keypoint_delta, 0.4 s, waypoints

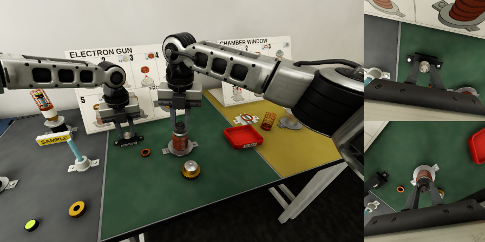R -5 288 373, 0 100 -1, 100 0 -8, 27. L -190 359 409, 0 100 0, 95 0 31, 27. Base. Head 5 37. Camera 395, 0 60 80, 100 0 0

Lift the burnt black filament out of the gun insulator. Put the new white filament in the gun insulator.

R514452502505500500493500501 L504430500494501497505501501 B500500500 E499499
